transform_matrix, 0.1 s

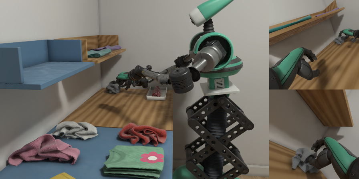R 673 -400 81, 77 -28 -57, 53 -21 82, 30, tips 15 24 124, 24 69 126, 6 69 125, -10 40 66, -21 39 60. L 547 49 167, 28 -43 -86, -78 41 -46, 35, tips 15 -22 124, 23 -72 126, 6 -72 125, -10 -40 66, -22 -39 60. Base. Camera 243 1557 511, 15 -96 -23, -99 -15 0
right matrix: 0.351 0.529 0.773 0.673 0.936 -0.213 -0.279 -0.400 0.017 0.821 -0.570 0.081; gripper: 0.030; thumb: 0.015 0.024 0.124; index: 0.024 0.069 0.126; middle: 0.006 0.069 0.125; ring: -0.010 0.040 0.066; little: -0.021 0.039 0.060
left matrix: -0.554 -0.784 0.280 0.547 -0.802 0.413 -0.432 0.049 0.223 -0.464 -0.857 0.167; gripper: 0.035; thumb: 0.015 -0.022 0.124; index: 0.023 -0.072 0.126; middle: 0.006 -0.072 0.125; ring: -0.010 -0.040 0.066; little: -0.022 -0.039 0.060
base: 0.000 0.000 0.000

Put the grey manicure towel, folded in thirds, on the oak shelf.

right matrix: 0.348 0.530 0.773 0.689 0.937 -0.209 -0.279 -0.406 0.013 0.822 -0.569 0.083; index: 0.024 0.070 0.126; middle: 0.006 0.070 0.125; little: -0.022 0.039 0.060
left matrix: -0.555 -0.784 0.279 0.547 -0.802 0.413 -0.432 0.049 0.223 -0.464 -0.857 0.167; gripper: 0.036; thumb: 0.015 -0.021 0.124; little: -0.021 -0.039 0.060
